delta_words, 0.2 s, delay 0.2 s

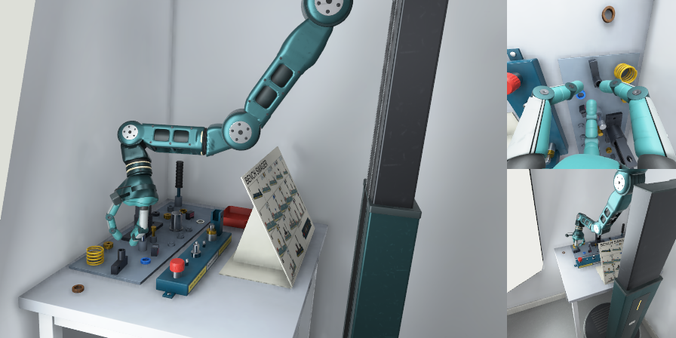R -270 464 1052, -18 98 0, -64 -12 76, 30, tips 0 -23 152, 20 12 152, -20 12 153. Base. Camera 563, 2 25 97, 100 -8 0

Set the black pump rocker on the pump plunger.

R left 17 up 3 away 10 tipnear 4 cw 27 tipright 4 open 1t500500500i500500500m500501500 B500500500
